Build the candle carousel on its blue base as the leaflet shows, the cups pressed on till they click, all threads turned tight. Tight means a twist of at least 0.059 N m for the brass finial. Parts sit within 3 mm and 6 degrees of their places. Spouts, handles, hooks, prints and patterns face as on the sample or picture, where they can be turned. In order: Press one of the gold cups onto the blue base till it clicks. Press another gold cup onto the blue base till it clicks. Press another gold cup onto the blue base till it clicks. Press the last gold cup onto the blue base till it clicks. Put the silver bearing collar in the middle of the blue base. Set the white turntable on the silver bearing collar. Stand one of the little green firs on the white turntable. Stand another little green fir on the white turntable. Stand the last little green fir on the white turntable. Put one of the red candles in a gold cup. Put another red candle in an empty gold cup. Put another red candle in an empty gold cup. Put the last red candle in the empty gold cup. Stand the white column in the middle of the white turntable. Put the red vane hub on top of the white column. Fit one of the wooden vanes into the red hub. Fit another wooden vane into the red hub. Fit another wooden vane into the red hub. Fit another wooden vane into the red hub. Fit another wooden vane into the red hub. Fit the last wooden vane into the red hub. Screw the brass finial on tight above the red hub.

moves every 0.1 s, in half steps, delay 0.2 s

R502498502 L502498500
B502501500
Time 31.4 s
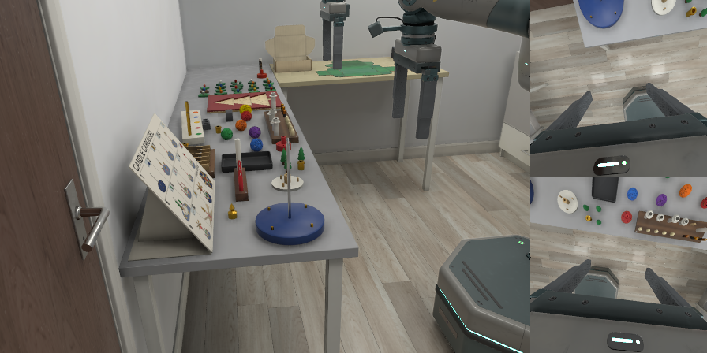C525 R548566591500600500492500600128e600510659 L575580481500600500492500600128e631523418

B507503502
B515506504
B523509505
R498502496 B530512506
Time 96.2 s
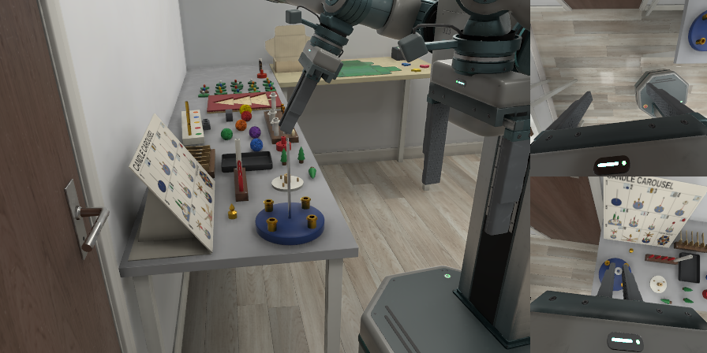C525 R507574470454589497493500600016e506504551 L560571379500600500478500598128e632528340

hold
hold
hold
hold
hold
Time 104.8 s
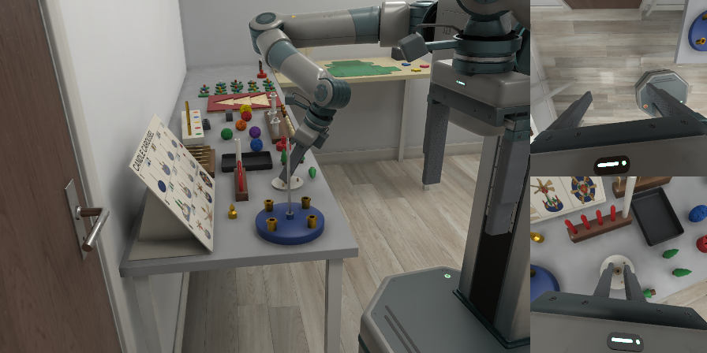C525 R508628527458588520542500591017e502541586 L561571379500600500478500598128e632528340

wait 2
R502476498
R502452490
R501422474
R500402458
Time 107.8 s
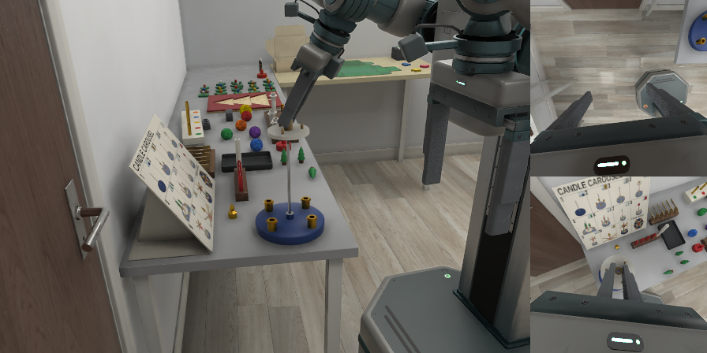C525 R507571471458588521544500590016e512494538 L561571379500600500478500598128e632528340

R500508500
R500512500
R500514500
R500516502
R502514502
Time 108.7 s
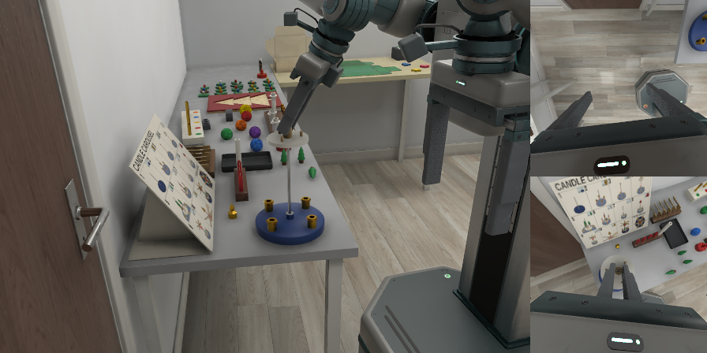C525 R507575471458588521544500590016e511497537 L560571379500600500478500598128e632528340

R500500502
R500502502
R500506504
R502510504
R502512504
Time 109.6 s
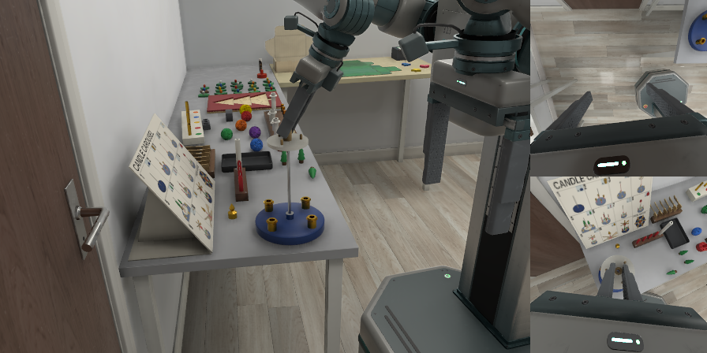C525 R507577471457588521544500590016e511498536 L561571379500600500478500598128e632528340

R502504502
R502498502
R504496502
hold
R504500502
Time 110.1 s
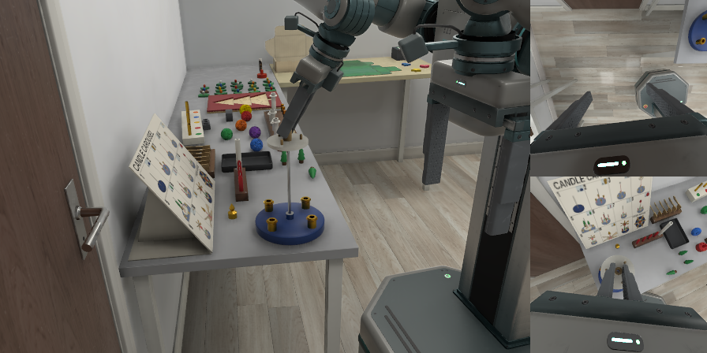C525 R507577471457588521544500590016e511498536 L560571379500600500478500598128e631528340

R502504504
R502506504
hold
R502500502
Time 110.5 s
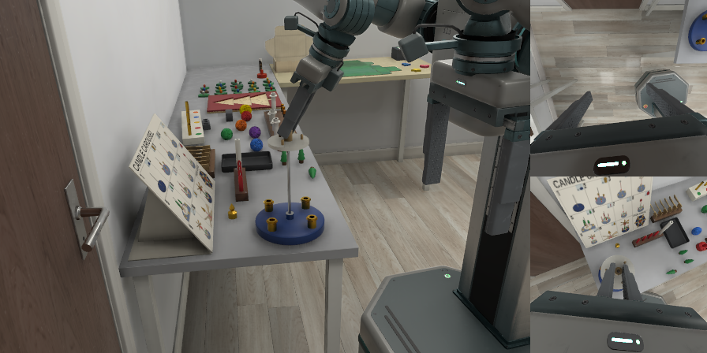C525 R507577471458588521544500590016e511498536 L561571379500600500478500598128e632528340

hold
hold
R502522502
R502548502
R502578502
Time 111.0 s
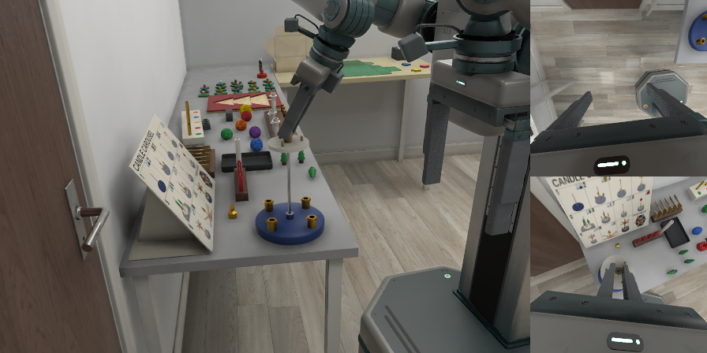C525 R507578471458588521544500590016e511498536 L561571379500600500478500598128e632528340

R502594502
R502604502
R502608502
R502608502
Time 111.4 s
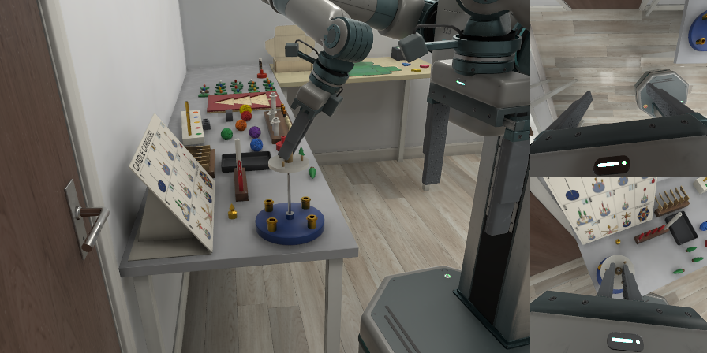C525 R507591471458588521544500590016e509505534 L560571379500600500478500598128e632528340

R502604502
R502588502
R502568502e497542488
R502548502
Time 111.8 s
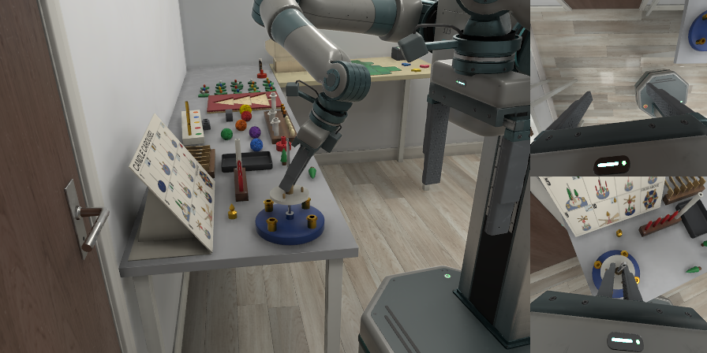C525 R507610471458588521544500590016e507517531 L560571379500600500478500598128e632528340

R502532502
R502518502
hold
hold
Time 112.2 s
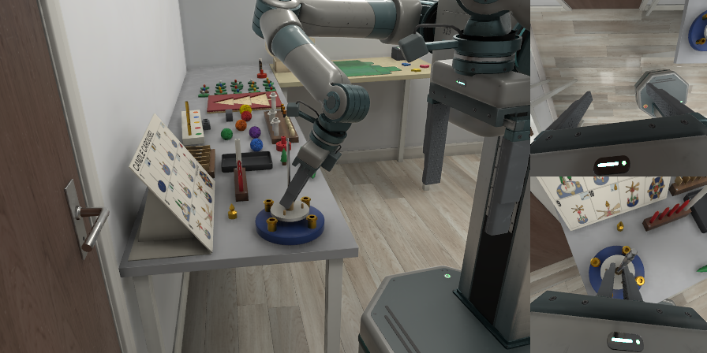C525 R507618471458588521544500590016e506524529 L561571379500600500478500598128e632528340

R502500502498500500510
R502498502
hold
hold
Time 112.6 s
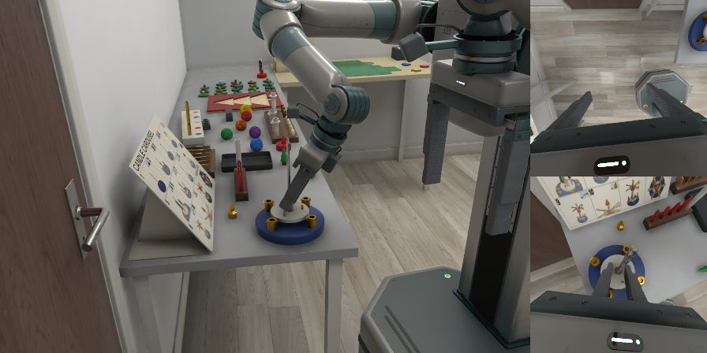C525 R507619471458588520544500590026e506524529 L561571379500600500478500598128e631528340

hold
hold
R510480498
R518462493
R527442489
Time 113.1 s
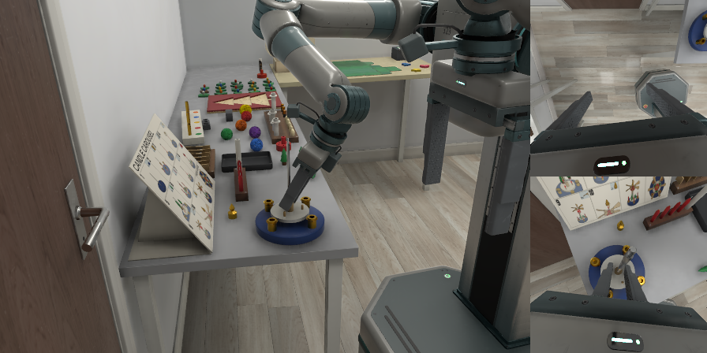C525 R507618471458588520544501590026e506524529 L561571379500600500478500598128e631528340

R534434490502498498500
R534444502508492494500
R533460518515482489500
R534474534523476485500
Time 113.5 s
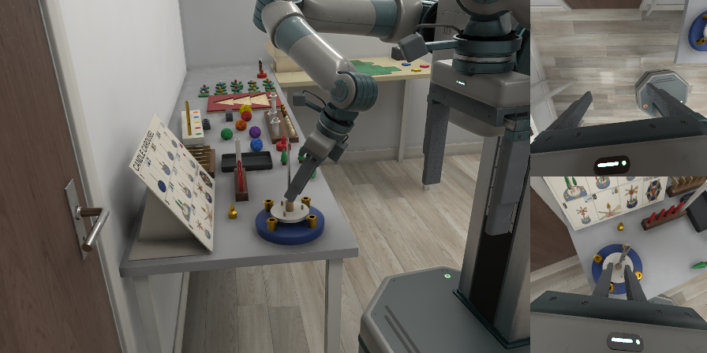C525 R511611469458588520544501590026e508519528 L561571379500600500478500598128e632528340

R534478542527470481500
R536480546529470479500
R534480546529468479500
R530482547529468479500
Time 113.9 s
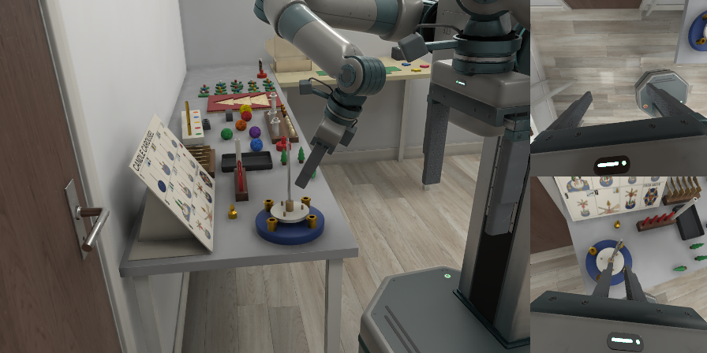C525 R517605473462589525532487594026e508515528 L560571379500600500478500598128e631528340

R526486549529468479508
R523492551529468479500
R521498553527470477500
R515504555525470475500
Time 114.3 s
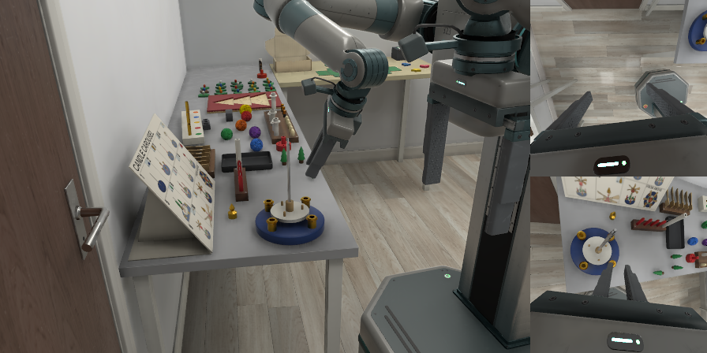C525 R522602481468589533510468594035e508513530 L561571379500600500478500598128e631528340

R511508556525470473500e491510520
R505512558525470473500e497490516
R503514558525468473500e500486510
R503514558525470473500e497496514
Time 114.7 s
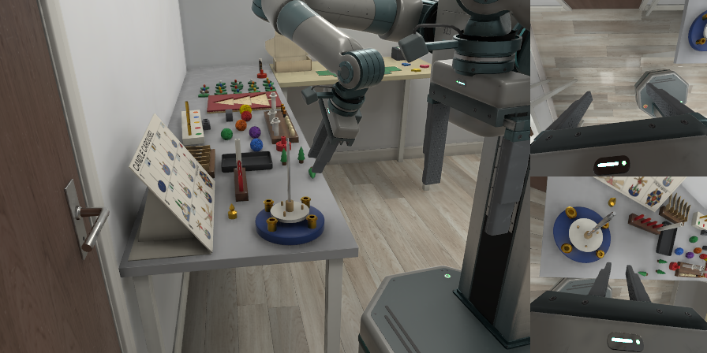C525 R525603490474587541488455588034e507514533 L561571379500600500478500598128e631528340

R501516558525470471500e491512520
R501516558523470471500e489522523
R499518558522470469500
R501516558520470469500
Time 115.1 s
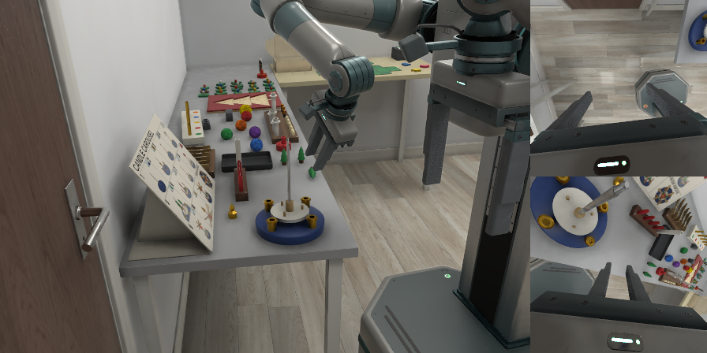C525 R525605499480584550464446576034e506513536 L561571379500600500478500598128e632528340

R503516558520472467500
R503516558520472467500e495506516
R501516558520472467500e498496510
R501516556518472467500e497500514
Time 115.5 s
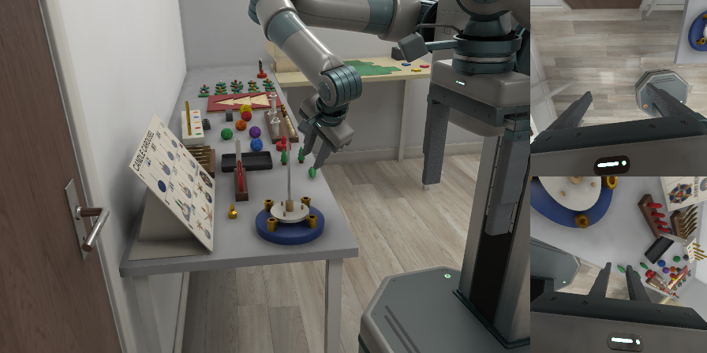C525 R525608509486581557441447561034e504517541 L560571379500600500478500598128e632528340

R503516556518472467500
R505518558518474465500
R505518558518474465500
R507518558516476463500
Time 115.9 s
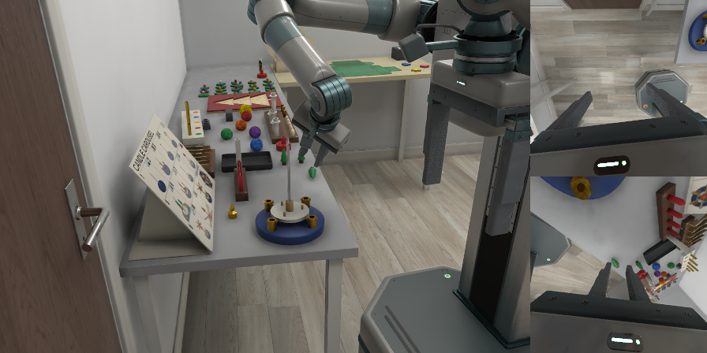C525 R525611518492576564422455544034e503518544 L561571379500600500478500598128e632528340

R509518556516476463500
R511516556514476461500
R513518555514476461500
R513516555514476463500e495534520
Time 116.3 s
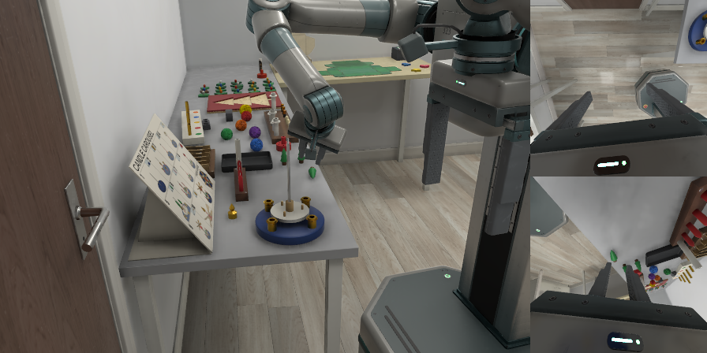C525 R526615528497571571409470527034e502524549 L560571379500600500478500598128e632528340

R513518551514478465500e497530512
R510516542512482469500
R507514530509486478500
R505516520505492486500
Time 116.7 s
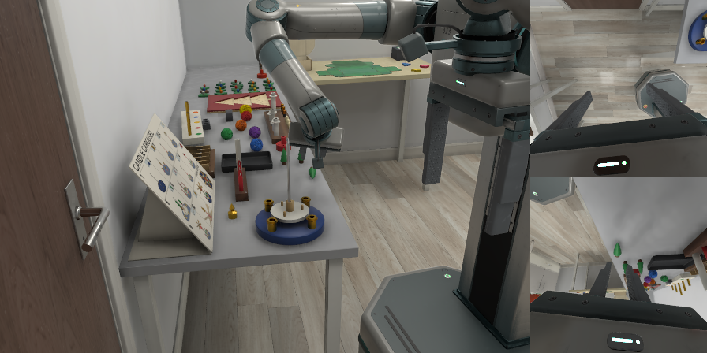C525 R528618537502565576401489512034e501530553 L560571379500600500478500598128e632528340

R503518512
R502516506
hold
R500502502
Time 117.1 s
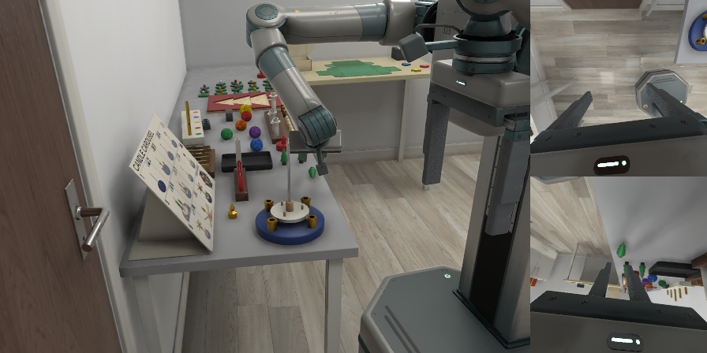C525 R529621541505561579400500506034e500534554 L561571379500600500478500598128e632528340

hold
hold
R500510502504498502500
R498520502506498502500
R500532502
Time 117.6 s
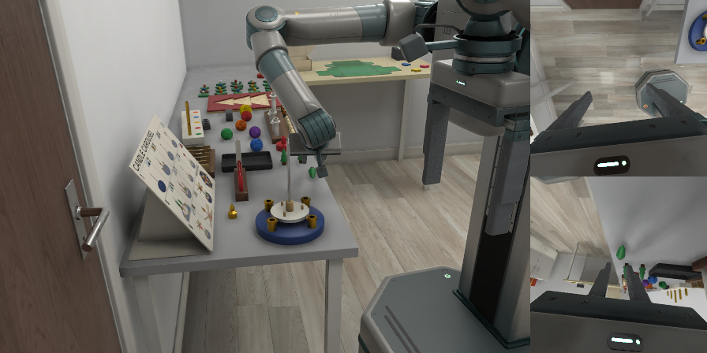C525 R529622541505561579400500506034e500534554 L561571379500600500478500598128e632528340

R500534500
R502536502
R500534502
R500524502
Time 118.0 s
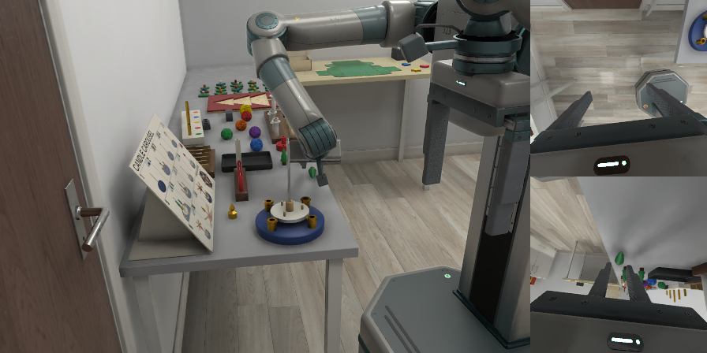C525 R528627541504559581400499505034e501539552 L560571379500600500478500598128e632528340

hold
hold
R502502502500500500465
hold
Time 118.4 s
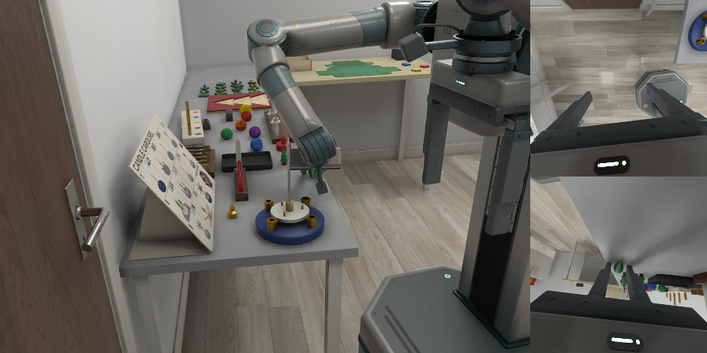C525 R528631541504558581400500505034e501542551 L561571379500600500478500598128e632528340

hold
hold
hold
hold
R498478502
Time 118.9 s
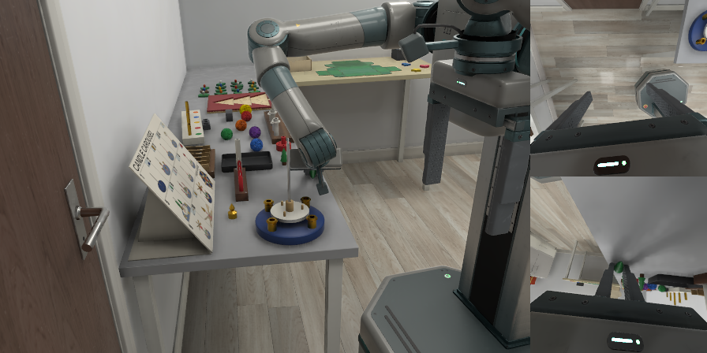C525 R529631541504558582400500505021e501543551 L561571379500600500478500598128e632528340

R498454502496500502500
R500438500491502510500e497436518
R500438496483506521500
R497452480475510529500
R494466464472514533500
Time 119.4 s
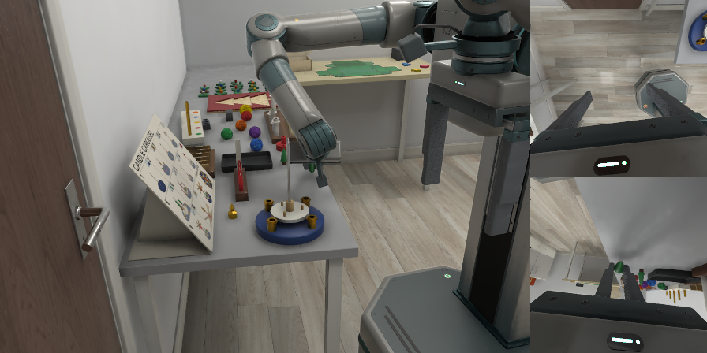C525 R528625541503560580400498505021e500537553 L560571379500600500478500598128e632528340

R494478450470514534500
R491484444470516534500
R491486440470516534500
R491486440468516532500
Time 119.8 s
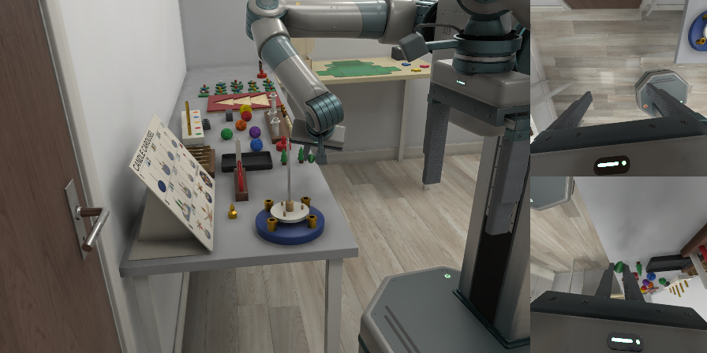C525 R527619536496571570403481513021e501527555 L561571379500600500478500598128e632528340

R491484440468514532500
R491484440468514532500
R489484438468514534500
R489484438468516534500e507476478
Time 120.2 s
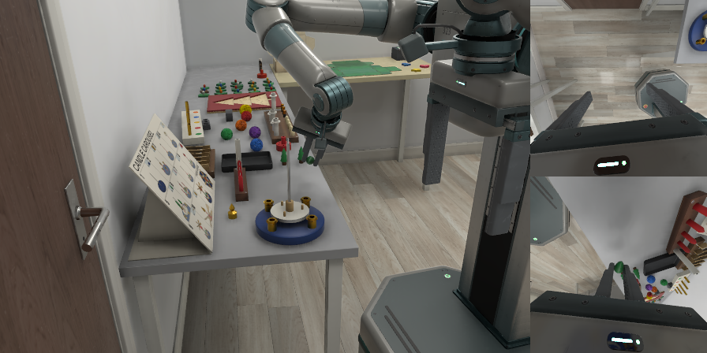C525 R525616525487581557410466527021e501522554 L561571379500600500478500598128e632528340

R491484438465516530500e505478486
R491484438463516526500e506478492
R491484438461518524500e504486498
R491482438461518524500
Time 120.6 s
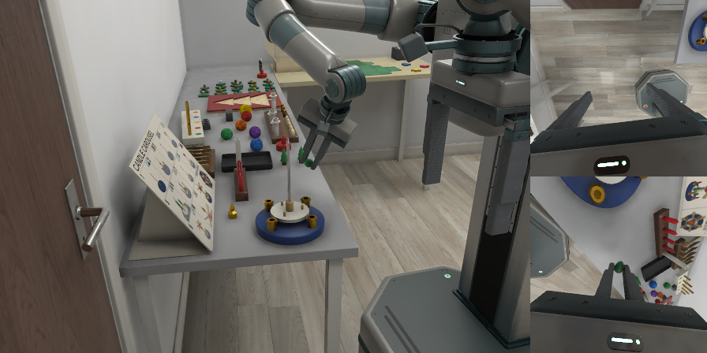C525 R523614515474587543421456542021e502518551 L560571379500600500478500598128e632528340

R491482438461518524500
R491482438461516524500
R491482438461516524500
R491484438461518524500
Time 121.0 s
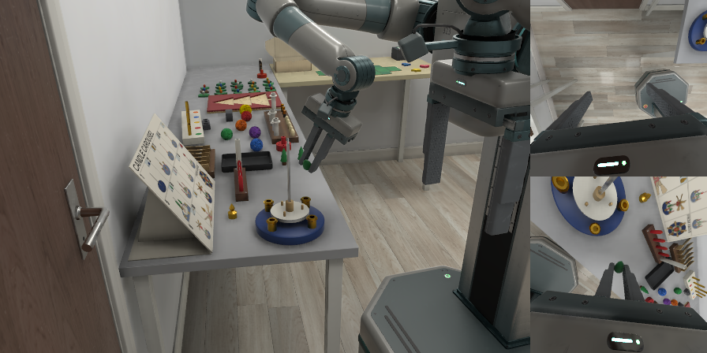C525 R521611504465590526433457560021e503515551 L561571379500600500478500598128e632528340

R491488438461518522500
R491492438459518522500
R491498440459516520500
R491504440457516518500
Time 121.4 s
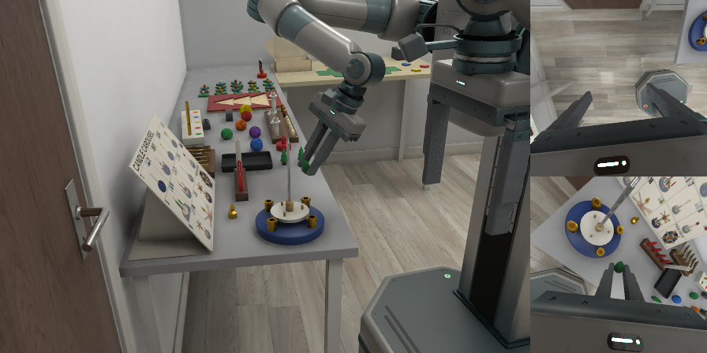C525 R520608493454588510445463575021e503516548 L561571379500600500478500598128e632528340

R491510440457514516500
R491514440457514516500
R493514444457514514500
R493516448459514514500
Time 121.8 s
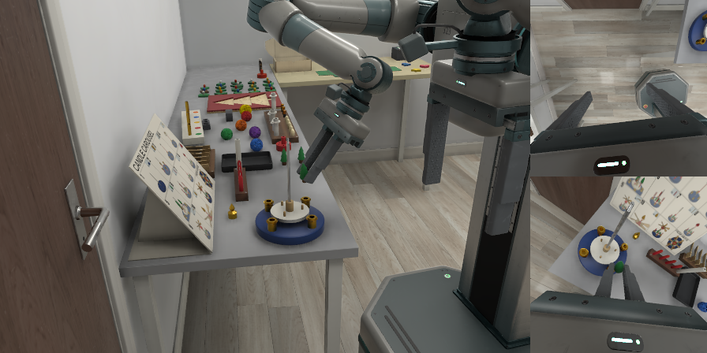C525 R518609482445583494457478588021e503522545 L561571379500600500478500598128e632528340

R496516460467510512500
R497514474476508509500
R499512486
R500512494494502502500
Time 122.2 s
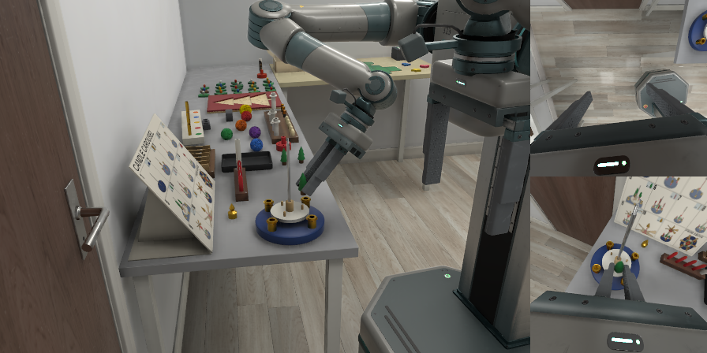C525 R516612473437575480466496594021e502531542 L560571379500600500478500598128e632528340

R500510498
R500508500
hold
R502502502
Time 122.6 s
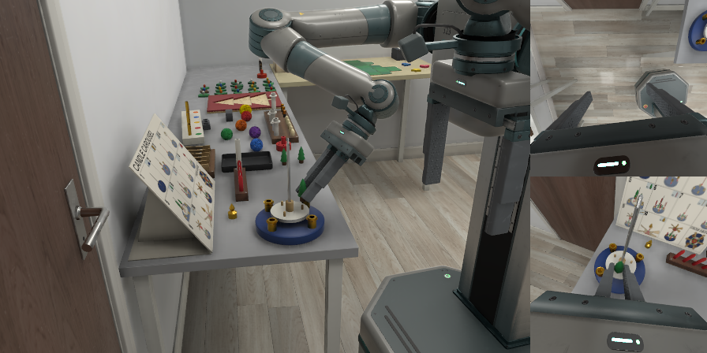C525 R516614471435573477467501595021e502535541 L561571379500600500478500598128e632528340

hold
R502500502
hold
hold
R500500502504500500500
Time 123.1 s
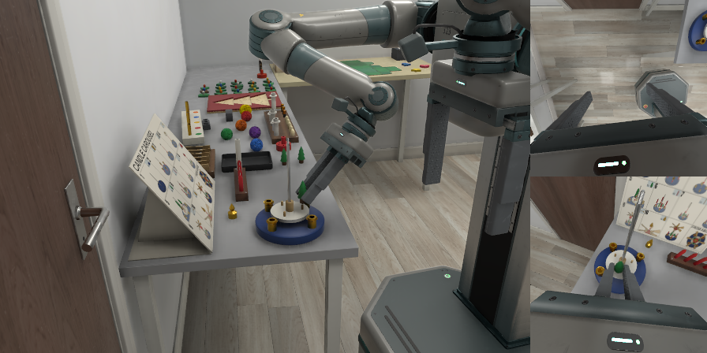C525 R516615471435573477467501595021e502536541 L561571379500600500478500598128e632528340

R500504500506502500500
R500510500
R500516500
hold
hold
